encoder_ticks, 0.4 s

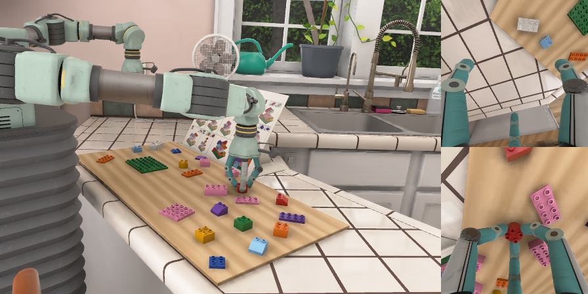R joints 85 37 -97 68 -119 94 16, 601 -302 31, 0 0 -100, -97 23 0, 25, tips 0 -22 145, 18 10 145, -17 10 144. L joints 106 39 -107 69 -110 107 -122, 600 319 194, 0 0 -100, -44 -90 0, 142, tips 0 82 147, 71 -41 147, -71 -41 147. Torso joints 353. Base. Camera -137 -999 442, 65 70 -28, 74 -67 5
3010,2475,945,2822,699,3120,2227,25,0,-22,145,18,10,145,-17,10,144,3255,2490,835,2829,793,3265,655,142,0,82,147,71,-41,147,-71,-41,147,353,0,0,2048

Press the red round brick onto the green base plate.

3091,2483,937,2882,703,3197,2236,11,0,-5,136,-5,-3,131,6,-3,130,3255,2491,835,2830,793,3265,656,142,0,82,147,71,-41,147,-71,-41,147,353,0,0,2048
